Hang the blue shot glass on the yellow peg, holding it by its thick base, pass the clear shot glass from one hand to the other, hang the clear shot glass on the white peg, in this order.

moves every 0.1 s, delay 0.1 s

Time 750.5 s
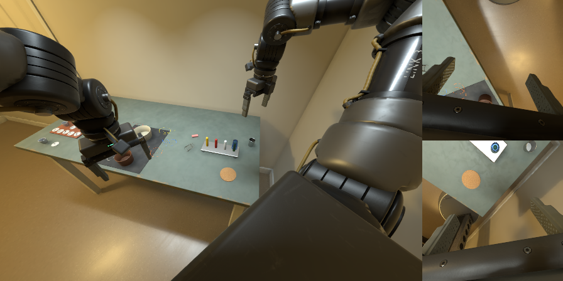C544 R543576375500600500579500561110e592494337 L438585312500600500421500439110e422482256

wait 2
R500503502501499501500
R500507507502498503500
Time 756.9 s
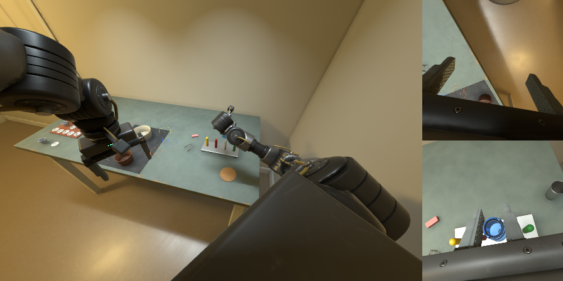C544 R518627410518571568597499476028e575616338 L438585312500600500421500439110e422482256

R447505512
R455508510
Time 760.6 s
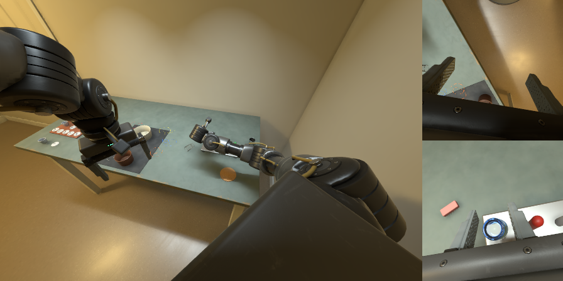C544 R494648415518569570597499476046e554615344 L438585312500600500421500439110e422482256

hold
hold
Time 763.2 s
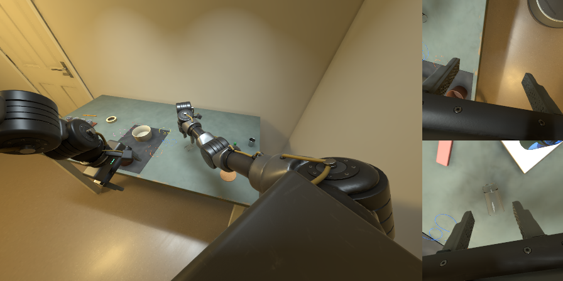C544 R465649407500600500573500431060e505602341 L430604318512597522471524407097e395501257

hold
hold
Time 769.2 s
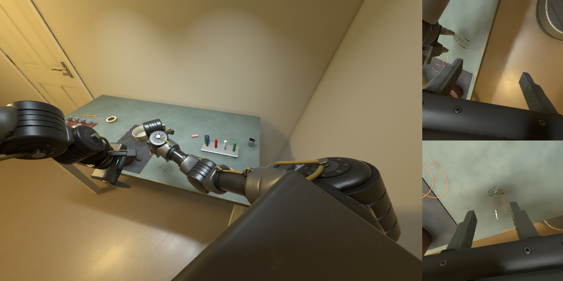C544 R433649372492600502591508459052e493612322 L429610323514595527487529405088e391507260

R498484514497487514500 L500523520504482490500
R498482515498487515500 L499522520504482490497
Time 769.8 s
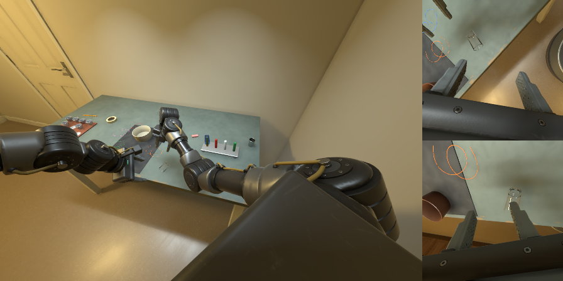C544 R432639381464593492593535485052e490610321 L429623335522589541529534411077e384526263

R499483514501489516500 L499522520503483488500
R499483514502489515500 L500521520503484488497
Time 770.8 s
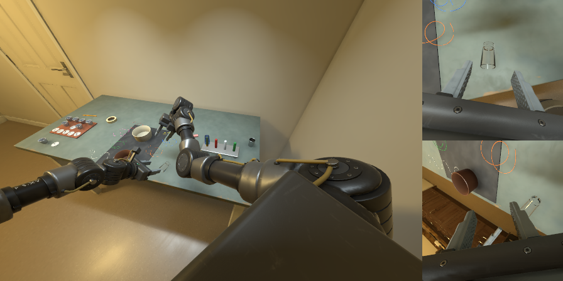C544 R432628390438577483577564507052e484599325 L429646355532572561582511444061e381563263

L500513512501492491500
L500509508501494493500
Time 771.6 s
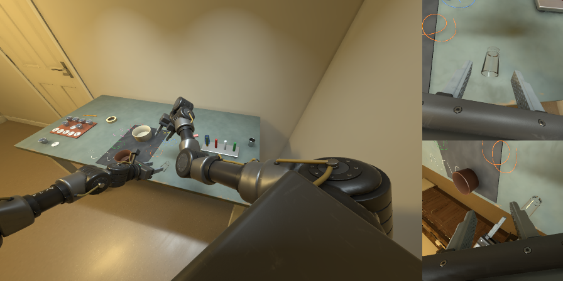C544 R432628390437576483576564508052e484599325 L429651359534567566588501453061e383573263

L502507504500500500497
L505514507
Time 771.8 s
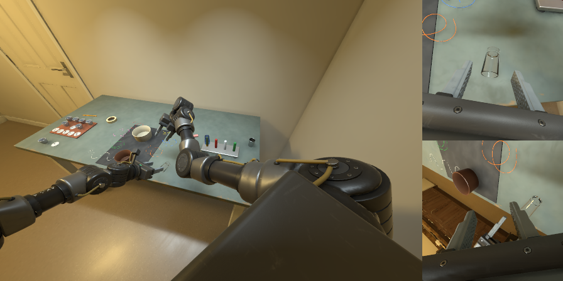C544 R432628390437576483576564508052e484599325 L429651360534567566588501453061e384573263

L507522511500499499500
L508525513500499499495
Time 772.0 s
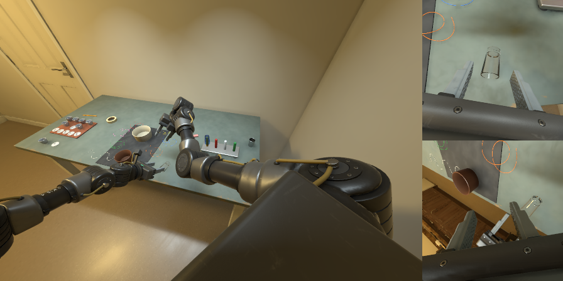C544 R432628390437576483576564508052e484599325 L430655362535567566588500453058e386575264

L507524512
L506518510
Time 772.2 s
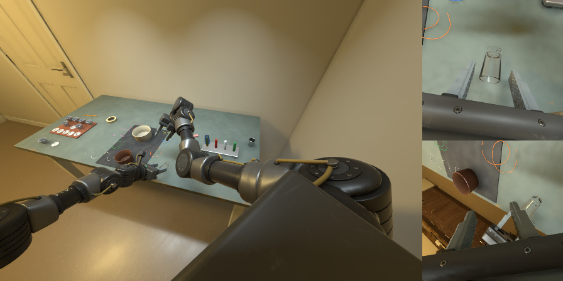C544 R432628390437576483576564507052e484599325 L431660364535567566589499454053e390580266

L504514507
L502509504
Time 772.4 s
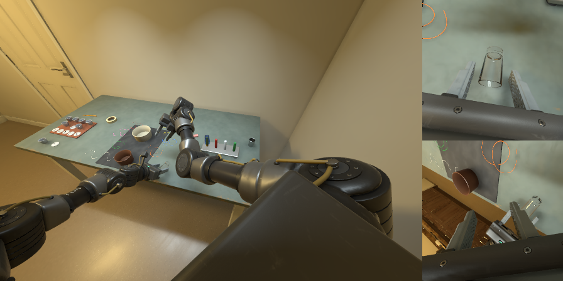C544 R432628390437576483576564507052e484599325 L433664366535567566589499454053e394583268

hold
hold
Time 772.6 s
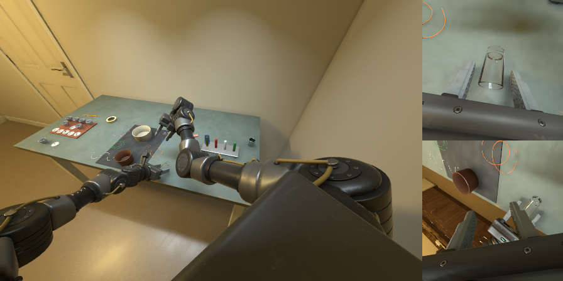C544 R432628390437576483576564508052e484599325 L433665367535567566589500454053e397585269

hold
L500500499500499500475
hold
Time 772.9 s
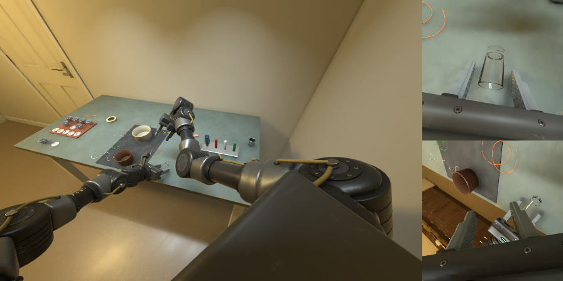C544 R432628390437576483576564508052e484599325 L433665367534567566589500454053e397585269

L501500500500500500500
hold
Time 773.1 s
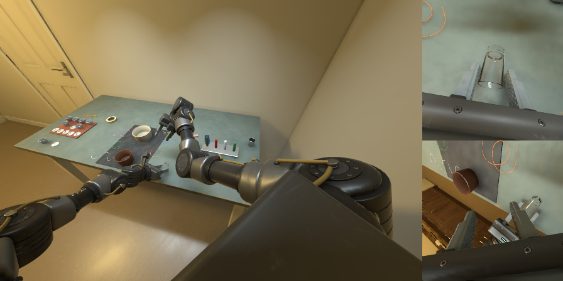C544 R432628390437576482576564508052e484599325 L433665367534567566589500455036e397585268

hold
hold
L499495500
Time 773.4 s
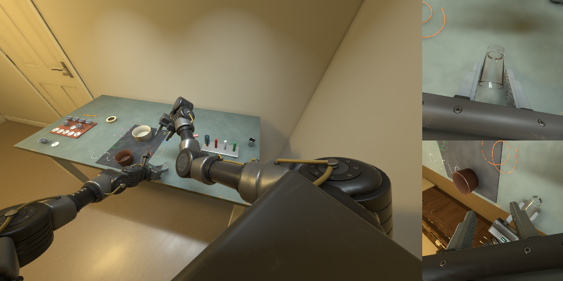C544 R432628390437576483576564508052e484599325 L433665367534567566589500454035e397585269

L499488500500500500490
L498477503503499499500
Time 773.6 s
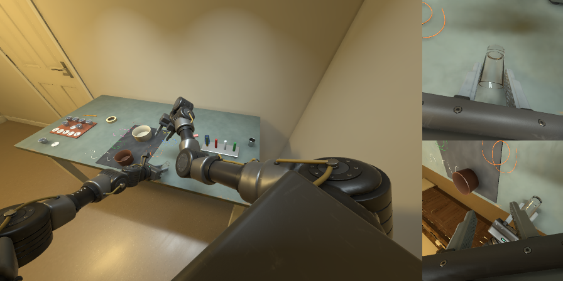C544 R432628390437576482576564507052e484599325 L433664367534567566589500454035e397585268

L496469508507497497500e486487496
L492467513512495495500
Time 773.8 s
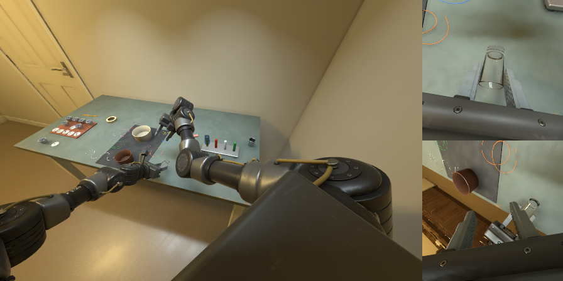C544 R432628390437576482576564507052e484599325 L432659368534565568589500455035e395582268

L490471517515494494500
L489476518517494493500
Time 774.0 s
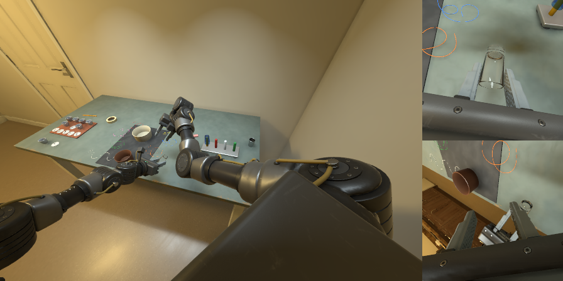C544 R432628390437576482576564508052e484599325 L431653371534558574591501459035e392580267

L489477519518494493500
L489479518518494493500
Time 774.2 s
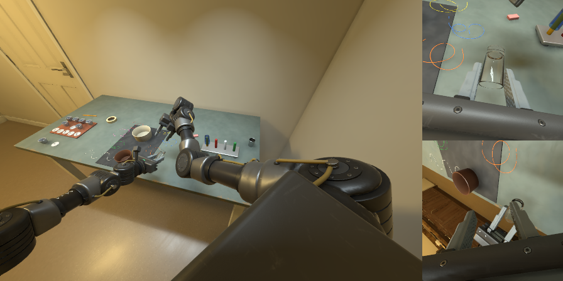C544 R432628390437576482576564508052e484599325 L429648374533547582593501462035e391583265

L489480516516494493500
L492484513513495494500
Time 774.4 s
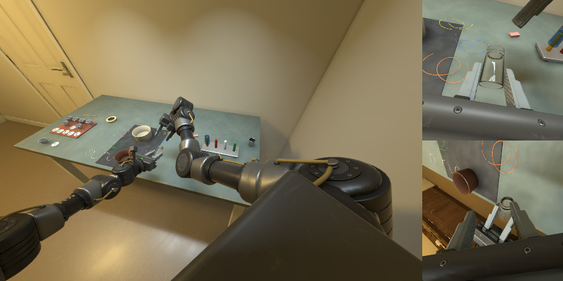C544 R432628390437576482576564507052e484599325 L426644378531535588594501466035e391587263

L494488509510497496500
L497493505506498498500
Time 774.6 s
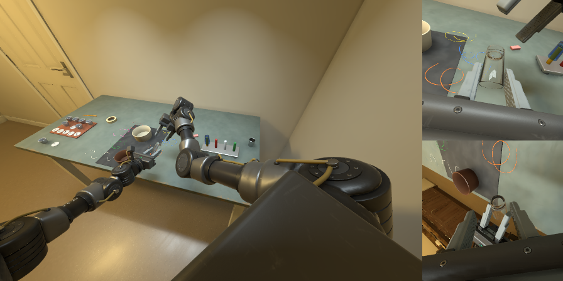C544 R432628390437576483576564508052e484599325 L425641380530527592595499469035e393591263

hold
hold
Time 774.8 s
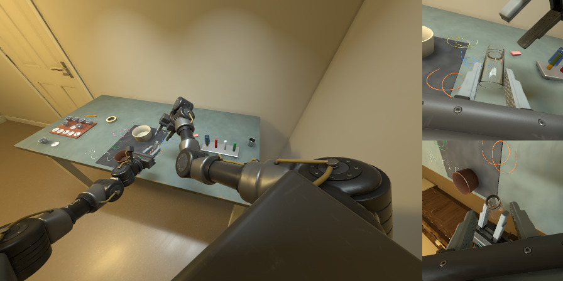C544 R432628390437576483576564507052e484599325 L424639381529523593596500470035e394592262

hold
hold
R495506499 L500500500
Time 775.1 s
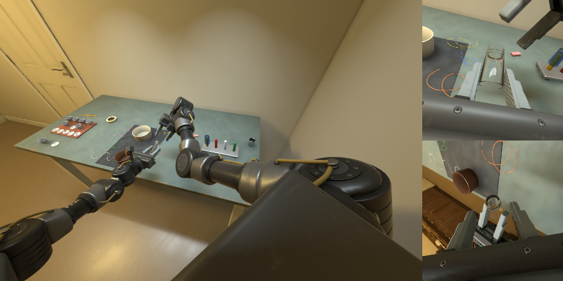C544 R432628390437576483576564508052e484599325 L424640381529523593596500471035e394593262

R490513498500499500496
R485519496
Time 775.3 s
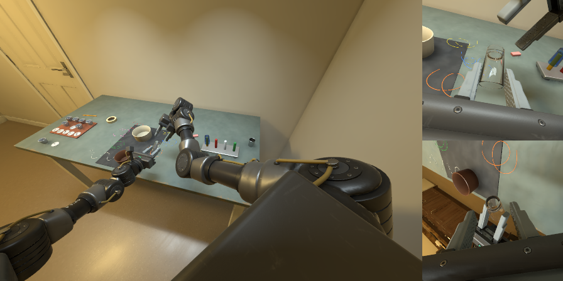C544 R430629390437576482576564508052e484599325 L424640381529523593596500470035e394593262

R483521496501499500494
R484519496
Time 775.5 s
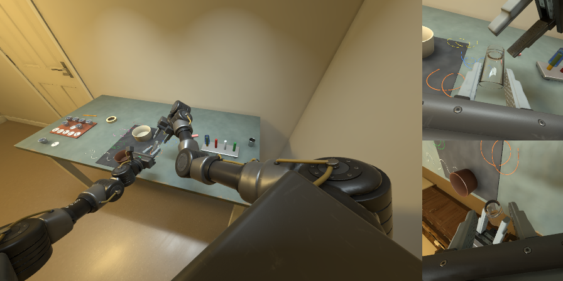C544 R427634389438576482576564508046e484599325 L424640381529523593596500470035e394593262

R489514497
R494507498
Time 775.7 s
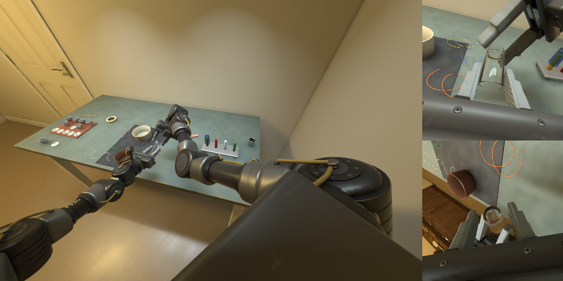C544 R424637388438576482576564509046e484599325 L424640381529523593596500470035e394593262

hold
hold
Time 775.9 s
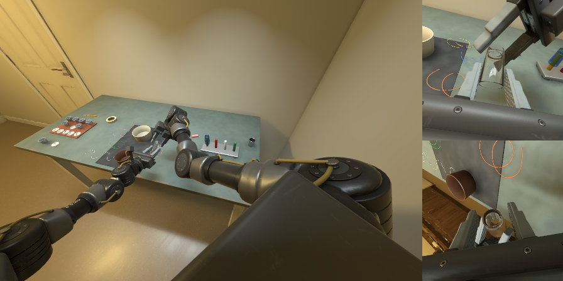C544 R423639388438576482576564509046e484599325 L424640381529523593596500470035e394593262

R501499500500500500477
hold
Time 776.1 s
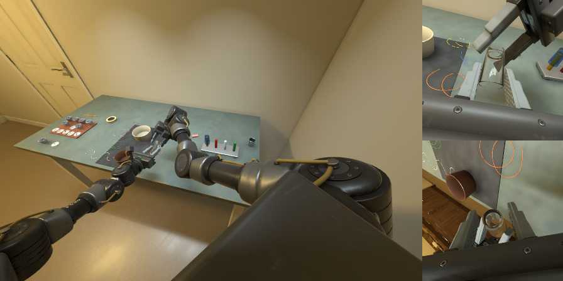C544 R423639388438576482576564509046e483599324 L424640381529523593596500470035e394593262

hold
R500500500
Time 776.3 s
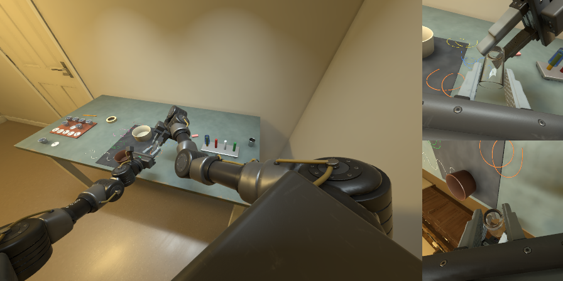C544 R423638388438576482576564509029e484599324 L424640381529523593596500470035e394593262

hold
R500500500500500500492
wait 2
L500499499500500500523
hold
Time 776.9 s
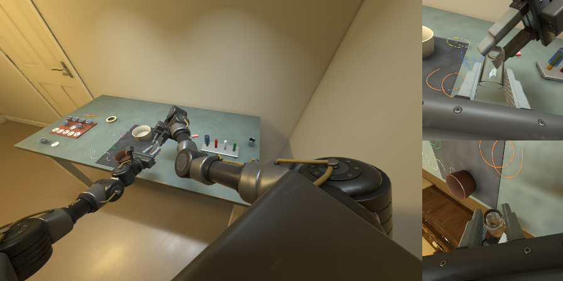C544 R423638388438576482576564509029e484599325 L424640381529523593596500470035e394593262

hold
hold
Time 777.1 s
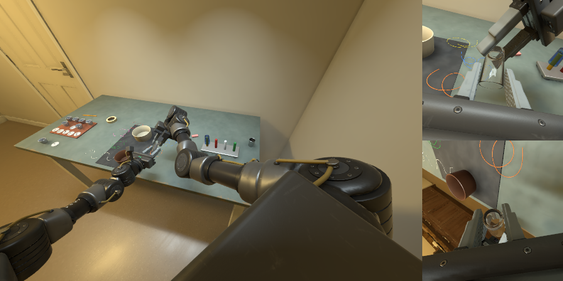C544 R423638388438576482576564509029e484599325 L424639381529523593596500470043e394593262

L500500500
hold
